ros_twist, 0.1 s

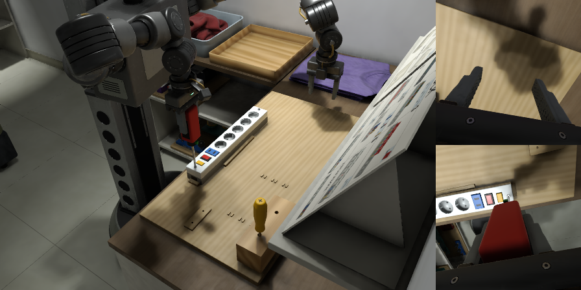R 359 -227 992, 0 0 -100, -11 -99 0, 42. L 603 243 875, 1 0 -100, 100 -5 1, 72. Base. Camera 892 -964 1659, -40 66 -64, 88 47 -7

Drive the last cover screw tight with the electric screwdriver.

right_twist: {linear: {x: 0.000, y: -0.001, z: 0.020}, angular: {x: 0.03, y: 0.02, z: 0.20}}
right_gripper: {position: 0.032}
left_twist: {linear: {x: 0.000, y: 0.000, z: 0.000}, angular: {x: 0.00, y: 0.00, z: 0.00}}
left_gripper: {position: 0.072}
cmd_vel: {linear: {x: 0.000, y: 0.000}, angular: {z: 0.00}}
